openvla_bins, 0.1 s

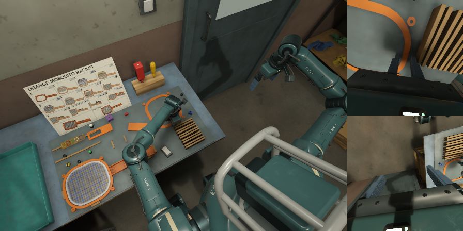R 395 -146 836, -3 45 89, -87 42 -25, 110. L -11 36 1049, -3 45 89, 49 79 -38, 28. Base. Camera 989, 3 -46 -89

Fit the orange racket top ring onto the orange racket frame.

128 128 128 128 128 128 255 128 130 131 128 129 129 65 128 128 128
